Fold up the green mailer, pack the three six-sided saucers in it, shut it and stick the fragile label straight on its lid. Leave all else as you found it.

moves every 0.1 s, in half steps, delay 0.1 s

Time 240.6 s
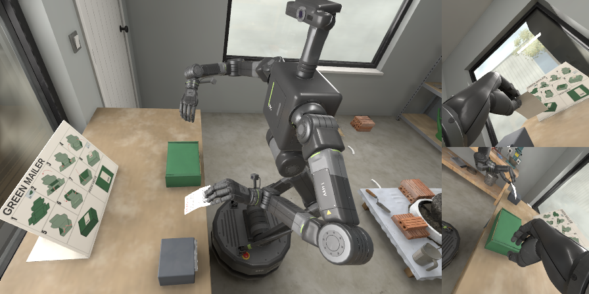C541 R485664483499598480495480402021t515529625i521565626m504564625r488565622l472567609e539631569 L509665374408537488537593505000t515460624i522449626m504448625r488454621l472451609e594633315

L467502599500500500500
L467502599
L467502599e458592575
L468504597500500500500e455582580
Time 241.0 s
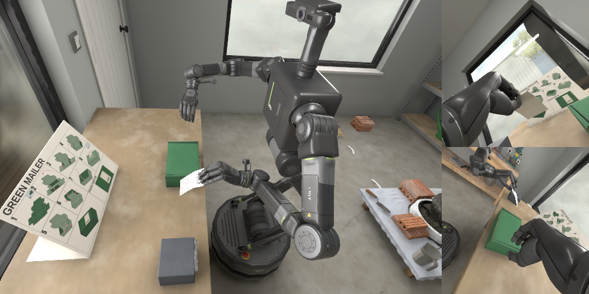C541 R485664483499598480495480402021t515529625i521565626m504564625r488565622l472567609e539631569 L501665397408537488537593505000t516460624i522449626m504448625r488454621l472451609e586660332

L467502596500498500500e455574587
L468502597e460564592
L468502597e459556594
L468502597e459548596
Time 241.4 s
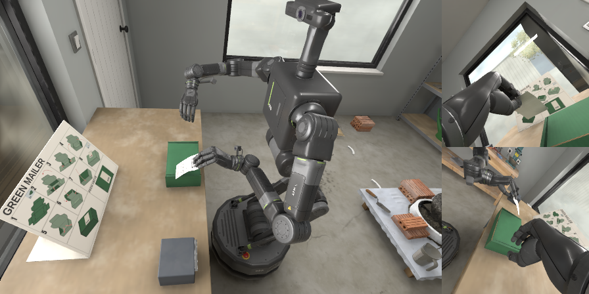C541 R485664483499598480495480402021t515529625i521565626m504564625r488565622l472567609e539631569 L495666418408537487536593505000t516460624i522449626m504448625r488454621l472451609e577674351

L469502595501500498500e459538596
L469502595e460528599
L469502595500498500500e463522598
L470502589e466514593
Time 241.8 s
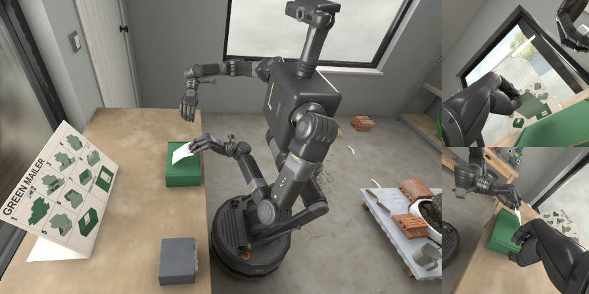C541 R485664483499598480495480402021t515529625i521565626m504564625r488565622l472567609e539631569 L488667438408537486537593505000t516460624i522449626m504448625r488454621l472451609e569681372

L482500556
L495500518
L501500498
hold
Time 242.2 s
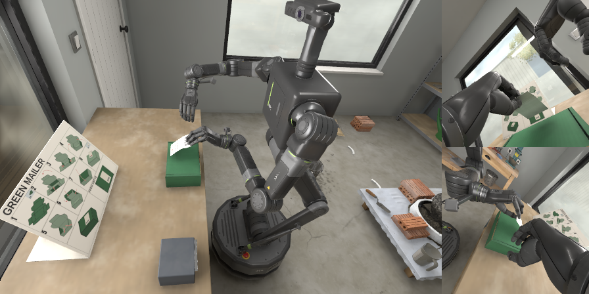C541 R485664483499598479495479402021t515529625i521565626m504564625r488565622l472567609e539631569 L485667446408537485536593505000t516460624i522449626m504448625r488454621l472451609e566682380

hold
hold
R483498474t500504500i500496500m500497500r500497500l500496500 L501516498
R466498446t500506500i500494500m500495500r500494500l500494500 L503532499
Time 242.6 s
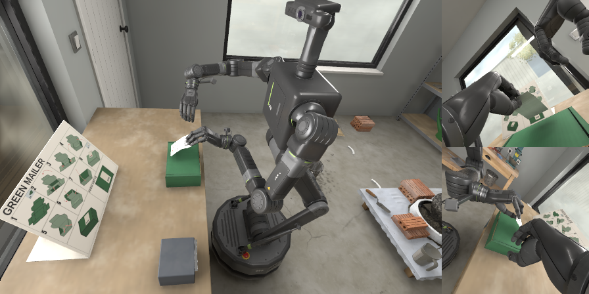C541 R484664482499598479495479402020t515529625i521564626m504564625r488565622l472566609e537632568 L486668446408537486536593505000t516460624i522449626m504448625r488454621l472451609e566682380

R456500432t500506500i500494500m500495500l501494500 L505538498
R456498432500502500500t500506500i500494500m500495500r500494500l501494500 L508536498
R458498435t500505500i500494500m500495500r500494500l500494500 L513536501
R460498436t500505500i500494500m500495500r500494500l500494500 L518536501
